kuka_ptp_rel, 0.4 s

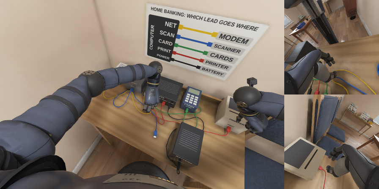R joints 79 67 -104 116 -122 104 -13, 411 -420 153, 15 -6 -99, -37 -93 0, 24, tips 15 27 124, 24 67 126, 6 66 125, -10 40 66, -21 39 60. L joints 67 5 -88 53 -81 102 62, 469 43 81, -3 15 -99, 99 15 0, 24, tips 15 -28 124, 24 -67 126, 6 -66 126, -10 -40 66, -21 -39 59. Torso joints 743. Base. Head 9 54. Camera 122 10 685, 57 9 -81, 15 -99 0

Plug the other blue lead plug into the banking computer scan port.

L: PTP_REL {A1 -5.19, A2 8.13, A3 6.04, A4 14.70, A5 1.42, A6 -13.52, A7 28.38}
L: GRIP(23.8)
